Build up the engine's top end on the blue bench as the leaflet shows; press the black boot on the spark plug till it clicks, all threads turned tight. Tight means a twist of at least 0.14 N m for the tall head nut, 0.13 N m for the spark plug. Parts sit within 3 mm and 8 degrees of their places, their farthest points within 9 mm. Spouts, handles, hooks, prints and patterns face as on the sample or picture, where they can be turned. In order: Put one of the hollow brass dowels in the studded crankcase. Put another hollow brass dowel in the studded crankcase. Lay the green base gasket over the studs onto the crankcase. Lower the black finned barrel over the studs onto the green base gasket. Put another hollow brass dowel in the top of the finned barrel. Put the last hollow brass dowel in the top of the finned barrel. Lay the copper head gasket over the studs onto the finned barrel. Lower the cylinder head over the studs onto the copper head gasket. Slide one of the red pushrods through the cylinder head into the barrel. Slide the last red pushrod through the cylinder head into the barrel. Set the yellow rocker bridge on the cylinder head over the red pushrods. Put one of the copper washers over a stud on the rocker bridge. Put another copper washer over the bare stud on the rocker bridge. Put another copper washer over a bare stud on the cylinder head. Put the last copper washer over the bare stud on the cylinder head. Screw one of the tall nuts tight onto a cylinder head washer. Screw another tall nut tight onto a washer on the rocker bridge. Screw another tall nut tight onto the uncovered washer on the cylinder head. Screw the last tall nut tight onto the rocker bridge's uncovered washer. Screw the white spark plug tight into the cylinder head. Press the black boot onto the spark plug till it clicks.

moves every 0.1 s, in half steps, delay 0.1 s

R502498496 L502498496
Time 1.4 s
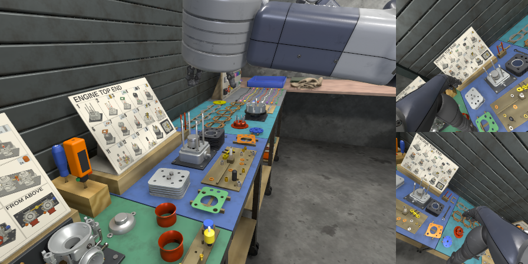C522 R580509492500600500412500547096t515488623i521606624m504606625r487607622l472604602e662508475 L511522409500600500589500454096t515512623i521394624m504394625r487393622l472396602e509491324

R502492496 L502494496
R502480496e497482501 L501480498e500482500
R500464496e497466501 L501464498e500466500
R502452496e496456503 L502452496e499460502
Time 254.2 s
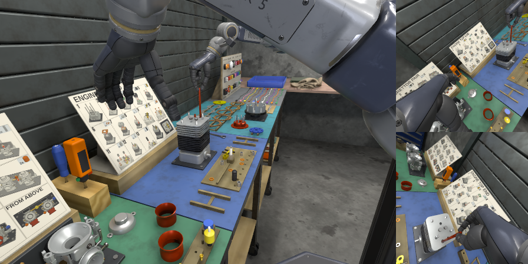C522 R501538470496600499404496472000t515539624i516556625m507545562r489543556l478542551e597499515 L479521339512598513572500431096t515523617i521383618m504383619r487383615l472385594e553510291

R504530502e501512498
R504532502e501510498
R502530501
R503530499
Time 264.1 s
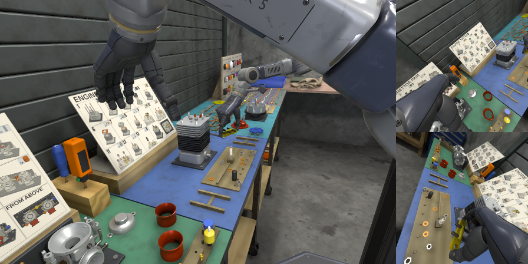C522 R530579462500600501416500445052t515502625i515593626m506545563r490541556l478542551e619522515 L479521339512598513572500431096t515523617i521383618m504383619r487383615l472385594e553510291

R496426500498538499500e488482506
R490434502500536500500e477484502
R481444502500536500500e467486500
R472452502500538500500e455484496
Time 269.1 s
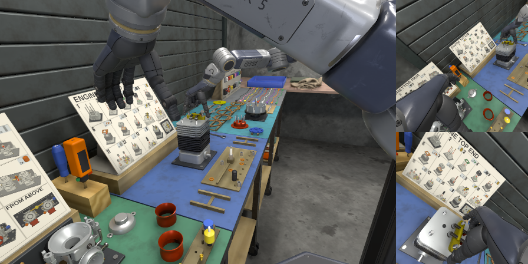C522 R496562466499600500408499540063t515493625i515599626m506543572r490541562l478540556e586516502 L479521339512598513572500431096t515523617i521383618m504383619r487383615l472385594e553510291

R504472502r500500502e494480504
R504484502r500500502
R502494501r500500502l501500502
hold
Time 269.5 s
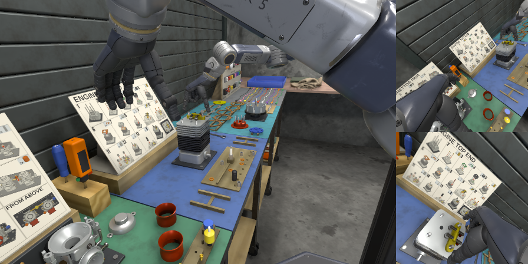C522 R496557466499600500408499540064t515493624i515599626m506544574r490541565l478540558e585513503 L479521339512598513572500431096t515523617i521383618m504383619r487383615l472385594e553510291

Rr500499501
hold
Rt500499500i500503499
Rt500498500i500504499
Rt500496499i500506498
Rt500496499
Ri500504499
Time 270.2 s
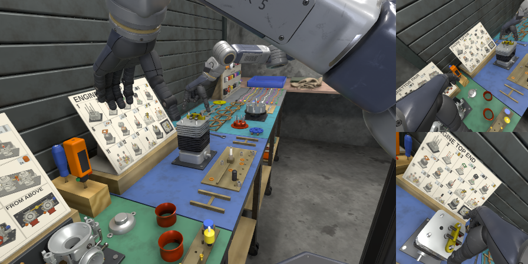C522 R496557466499600500408499540067t515491624i515602625m506544574r490540566l479540559e585513503 L479521339512598513572500431096t515523617i521383618m504383619r487383615l472385594e553510291

hold
hold
hold
R504488495500492500500t500503501i500491502
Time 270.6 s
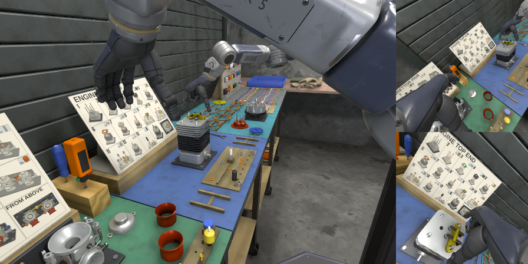C522 R496557466499600500408499540071t515488623i515605624m506544574r490540566l479540559e585513503 L479521339512598513572500431096t515523617i521383618m504383619r487383615l472385594e553510291

R506482487500484500500t500512501i500484500
R512492470500476500500t500515501i500484498
R517508450500470500500t500513499i500488492
R519516438500466500500t500509494i501487483
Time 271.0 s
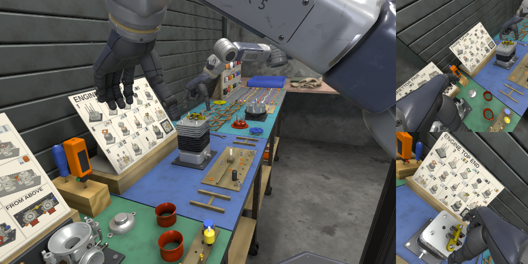C522 R497555463499600500404499529054t515498625i515590624m506544574r490540566l479540559e586512503 L479521339512598513572500431096t515523617i521383618m504383619r487383615l472385594e553510291

R519520433500466500500t501510488i501489485e495508493
R519522432500466500500t501511484i501490491e493506492
R521522433500466500500t501510487i501491498
R520522434498466499500t501512493i501495500
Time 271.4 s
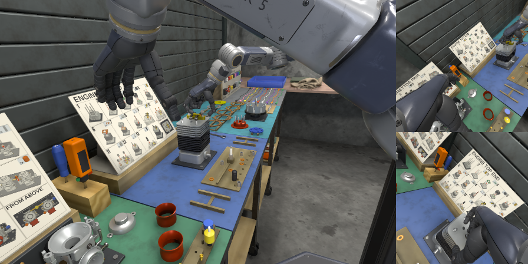C522 R501560448500600500400500503033t516512614i516576608m506544574r490540566l479540559e585514502 L479521339512598513572500431096t515523617i521383618m504383619r487383615l472385594e553510291

R519524436498466499500t501510498i501495500
R519526438500466500500t500503499i500498499
R516530443500466500500t500507497i501491496m500500498r500500498l500500498e489506486
R515534450500466500500t500500499i500499500m499500500r500500501l500499500
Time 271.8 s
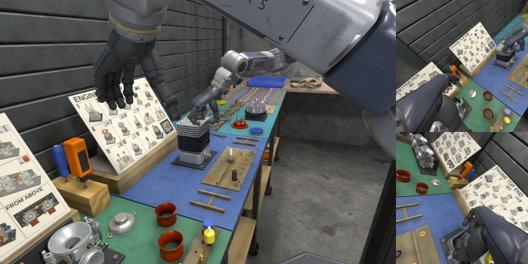C522 R505565434500600500403500477018t517524607i517569608m506544574r490540566l479540559e583517499 L479521339512598513572500431096t515523617i521383618m504383619r487383615l472385594e553510291

R514540458499466502500t501502500i500500501m500500501r500500501
R512546466499466502500t501504500i501497500m500500501r499500500
R509552476500466500500t501512496i502487494m500500497r500500497l500501498
R508558484500466500500t500500501i500501500m499500500r500501500l500501500
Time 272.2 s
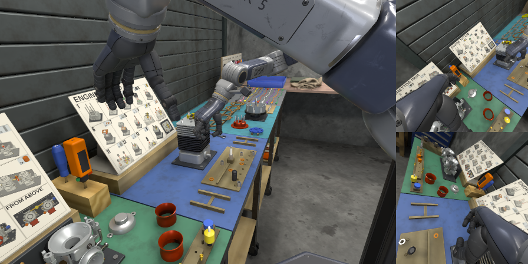C522 R507575424500600500412500452014t517526606i518566607m506544574r490540566l479539559e582520496 L479521339512598513572500431096t515523617i521383618m504383619r487383615l472385594e553510291

R505562489500466500500t500497501i499506502m500500501r500500501l500500501e496514485
R504566495500466500500e495516482
R503570499500468500500e501522480
R502566501499470502500
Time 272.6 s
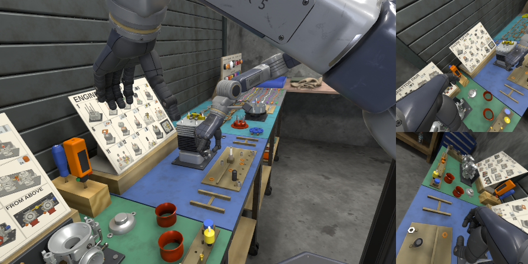C522 R508589421500600501428501431013t518528606i518567607m506543574r490540566l478539560e581523492 L479521339512598513572500431096t515523617i521383618m504383619r487383615l472385594e553510291

R504558502499472502500
R504546502500480500500
R504532502500490500500
R502514501
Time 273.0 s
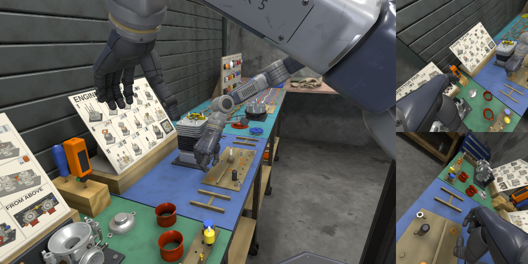C522 R508602421501600500443501418014t518527606i517568607m506544574r490540566l478539560e581529486 L479521339512598513572500431096t515523617i521383618m504383619r487383615l472385594e553510291

hold
hold
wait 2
R506506492500498500500
R509516482
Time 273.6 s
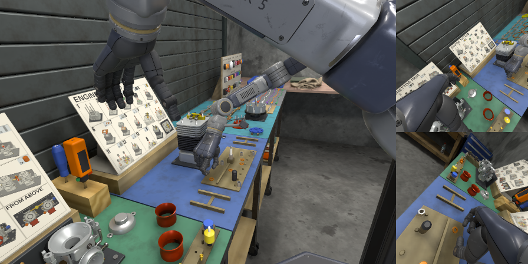C522 R508604421500600500444500417014t518527606i517568607m506544574r490540566l478539560e582531485 L479521339512598513572500431096t515523617i521383618m504383619r487383615l472385594e553510291

R507520486
R504520495
R505520498
R504518500
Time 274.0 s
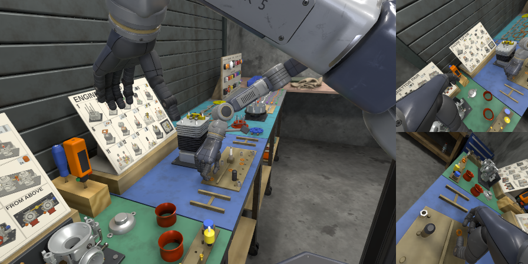C522 R509609418501600500445501417014t518527606i517568607m506544574r490540566l478539560e581533483 L479521339512598513572500431096t515523617i521383618m504383619r487383615l472385594e553510291

R502510501
hold
hold
Rt500504500i500496500
R501498503t500505500
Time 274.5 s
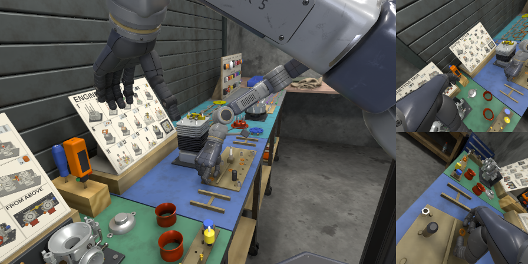C522 R509611418501600500445500417014t518527606i518567607m506544574r490540566l478539560e582534481 L479521339512598513572500431096t515523617i521383618m504383619r487383615l472385594e553510291

Ri500496500e496494500
Ri501496500
Ri501496500
Rt500501500i501496500
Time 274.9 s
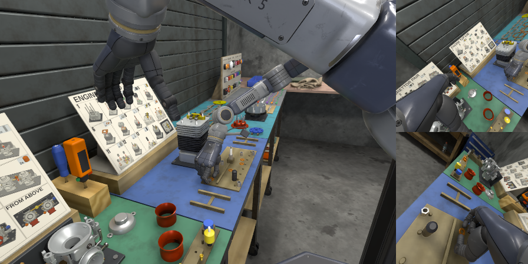C522 R509611418500600500445500417007t518532606i518563607m506544574r490540566l478539560e581533481 L479521339512598513572500431096t515523617i521383618m504383619r487383615l472385594e553510291

Rt500502500i500496500
Rt500499500i499500500
Rt500501499i500499499m500500499r500500499l501500499
Rt500503498i500498498m500500497r500500497l501500497
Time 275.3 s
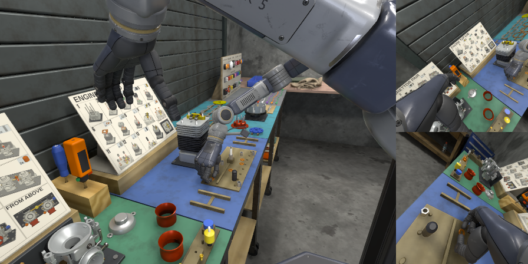C522 R509611418500600500445500417005t517532607i518560608m506544574r490540566l478539560e581533482 L479521339512598513572500431096t515523617i521383618m504383619r487383615l472385594e553510291

Ri501496499
Rm500500497r500500497
Rm500500497r500500497l501500497
Rm500500497
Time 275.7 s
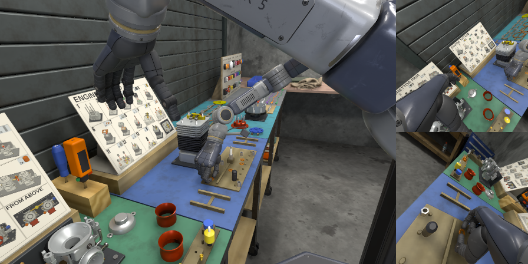C522 R509611418500600500445500417004t517532606i518560607m506544571r490540563l479539557e581533482 L479521339512598513572500431096t515523617i521383618m504383619r487383615l472385594e553510291

Rm500500497r500500497
R502498501m500500497r500501497l500501498
R504482502
R504458502m500500497
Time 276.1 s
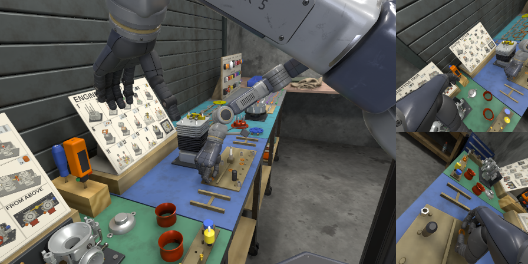C522 R509611418501600500445500417004t517533606i519560608m506544568r490540560l479539554e581533482 L479521339512598513572500431096t515523617i521383618m504383619r487383615l472385594e553510291

R502432501
R503412499i500496498m500501498r500501499l500501499e491456533
R502398501e486448533
R503394504500500500500e490450531
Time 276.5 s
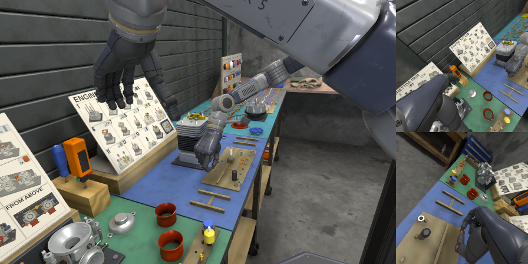C522 R509597418500600500445500417004t517533606i518560608m506544565r490541559l479540553e580527487 L479521339512598513572500431096t515523617i521383618m504383619r487383615l472385594e553510291

R498394513r499501499e492452527
R492400527e495456524
R483416550e501462525
R474432572e505468522
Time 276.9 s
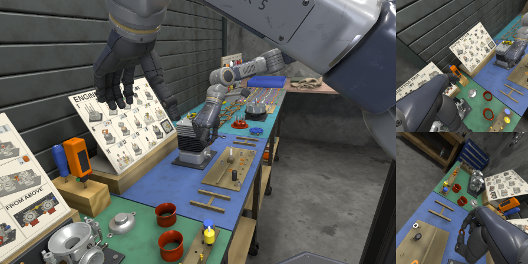C522 R507574421500600500444500417005t517533606i518560608m506545564r490542558l479541552e579516494 L479521339512598513572500431096t515523617i521383618m504383619r487383615l472385594e553510291

R468452589e510478520
R468470595
R466478599
R464478598
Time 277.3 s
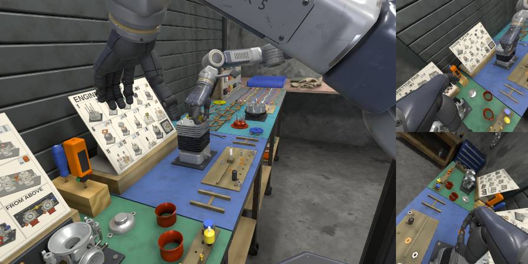C522 R500563439500600500444500417005t517533606i518560608m506545564r490542557l478541552e581511499 L479521339512598513572500431096t515523617i521383618m504383619r487383615l472385594e553510291

R464478598
R466480595
R472486582e479476488
R478494565
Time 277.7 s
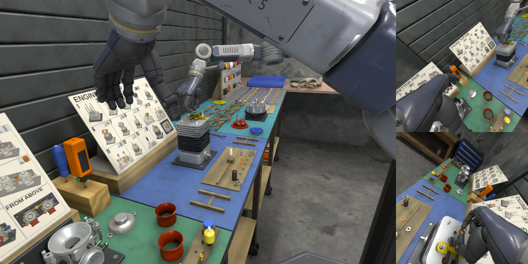C522 R491558461500600500445500417005t517533606i518560608m506545564r490542557l478541552e579508498 L479521339512598513572500431096t515523617i521383618m504383619r487383615l472385594e553510291

R488510539
R499524511
R504520502
hold
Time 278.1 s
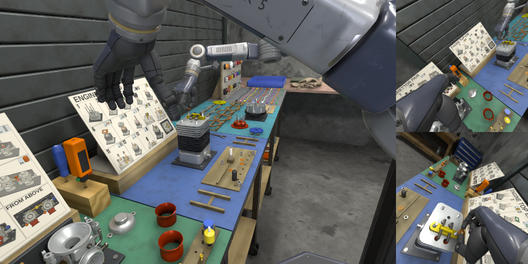C522 R488561470500600500445500417005t517533606i518560608m506545564r490542557l478541552e576507496 L479521339512598513572500431096t515523617i521383618m504383619r487383615l472385594e553510291

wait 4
R504498500
hold
R504498500
hold
hold
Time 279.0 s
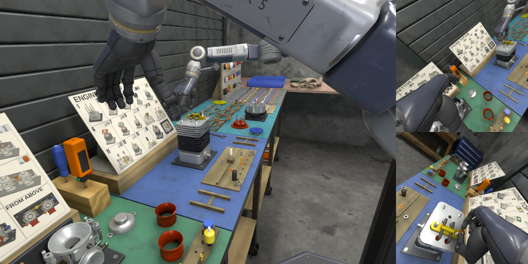C522 R488561470500600500445500417005t517533606i518560608m506545564r490542557l478541552e577507496 L479521339512598513572500431096t515523617i521383618m504383619r487383615l472385594e553510291

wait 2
R504500500
R504504500499502502500
R504508502
R504508502500500500500
R504506500
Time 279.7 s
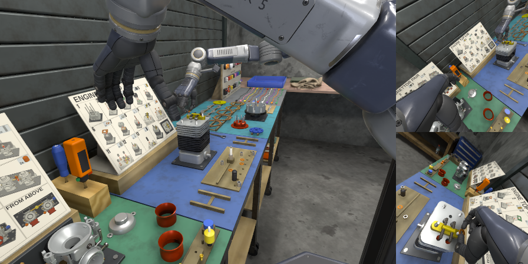C522 R488563470500600500444500417005t517533606i518560608m506545564r490542557l478541552e577508496 L479521339512598513572500431096t515523617i521383618m504383619r487383615l472385594e553510291

R504508500
R504510502
R502508501
R504508502
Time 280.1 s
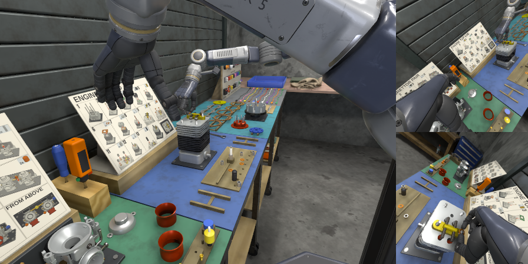C522 R488565470500600500444500417005t518533606i518560608m506545564r490542557l478541552e577509496 L479521339512598513572500431096t515523617i521383618m504383619r487383615l472385594e553510291

R504508502
R504506502
hold
hold
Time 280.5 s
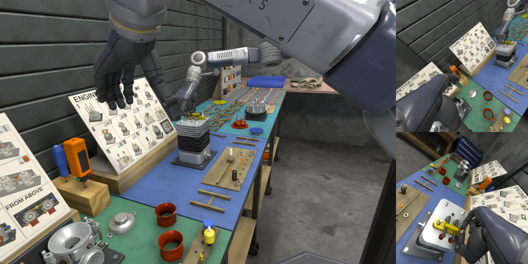C522 R488566470500600500444500417005t518533606i518560608m506545564r490542557l478541552e577510495 L479521339512598513572500431096t515523617i521383618m504383619r487383615l472385594e553510291

Rt500501500i501498499
Rt501500500i500499500
R502498501t500498500i500502500
Rt500496501i499503500
Rt499495500i499505500
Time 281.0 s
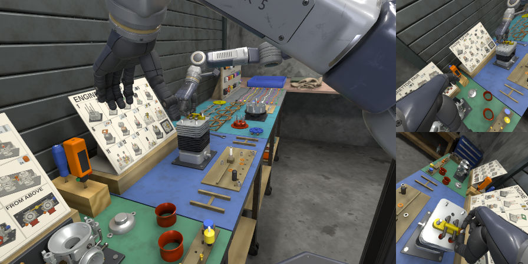C522 R488566470500600500444500417006t518532606i518561608m506545564r490542557l478541552e577510495 L479521339512598513572500431096t515523617i521383618m504383619r487383615l472385594e553510291

R504498500i499505500m500499504r500499504l500498502
Rt500499499m500500506l501497503
Rm500500506l500499505
R504494500t500499500i500502500m500500506r500500502
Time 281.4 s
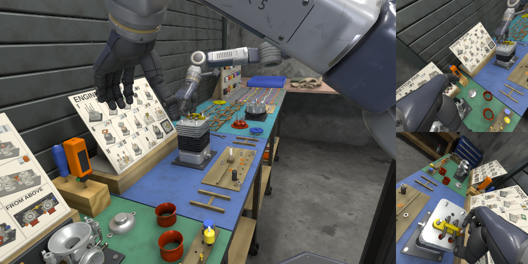C522 R488566470500600500444500417012t518528606i517566608m506544569r490541561l479539555e577510495 L479521339512598513572500431096t515523617i521383618m504383619r487383615l472385594e553510291

R504474500r500500502
R508456497m500499503r500500502l501500502
R532464475r500500502e524490529
R562482450m500500501r500500502e544504543
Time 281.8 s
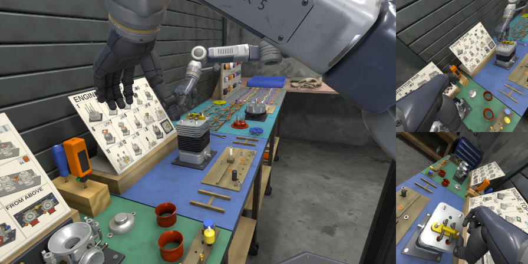C522 R489560469500600500444500417014t517527606i517568608m506543574r490541563l478539558e578508497 L479521339512598513572500431096t515523617i521383618m504383619r487383615l472385594e553510291

R578496435r500500502l500500501e552516540
R580502430e547516531
R580504430
R580506430
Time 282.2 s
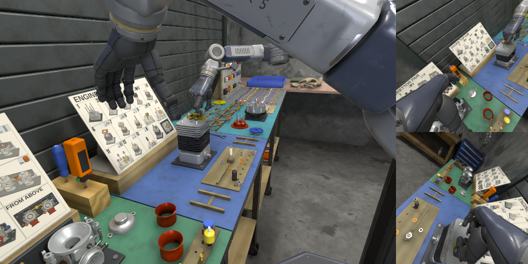C522 R506560454499600500444500417014t517526606i517568608m506544574r490541565l478539559e588510506 L479521339512598513572500431096t515523617i521383618m504383619r487383615l472385594e553510291

R577512431e531512515
R574522433
R563540448
R547560462
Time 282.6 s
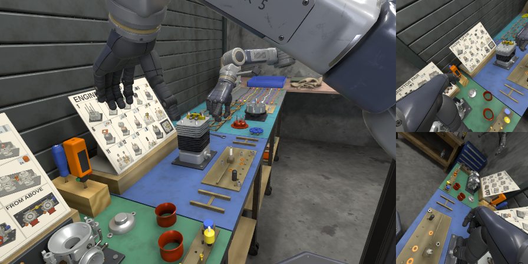C522 R522564439499600500444500417014t517526606i517568608m506544574r490541565l478539559e596513510 L479521339512598513572500431096t515523617i521383618m504383619r487383615l472385594e553510291

R528572478e512536488
R514580489e509534486
R505584498r500499501e508538484
R503582499e507538481
